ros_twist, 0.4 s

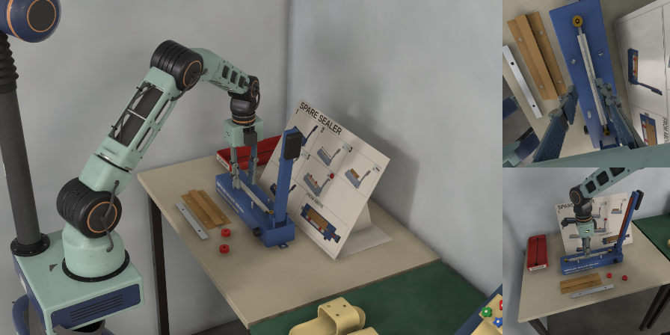R 544 229 910, 1 0 -100, 100 -6 1, 34. Camera -348 -1347 1979, 44 75 -50, 87 -50 0

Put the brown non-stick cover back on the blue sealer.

twist: {linear: {x: -0.168, y: 0.118, z: 0.014}, angular: {x: 0.00, y: 0.00, z: 0.00}}
gripper: {position: 0.034}
